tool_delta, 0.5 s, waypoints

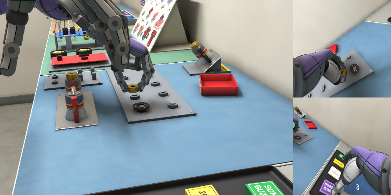R -95 92 381, 0 100 0, 97 0 22, 96, tips 15 -12 123, 21 106 124, 4 106 125, -13 107 122. L -42 253 774, 0 100 0, -97 0 -23, 19, tips 15 -30 124, 24 -62 125, 6 -65 125, -10 -41 59. Base. Camera 302, -1 34 94, 100 4 0

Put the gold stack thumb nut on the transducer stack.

R500500500 L508554464500500425485t502477492i498511497m500512496r500499497 B500500500
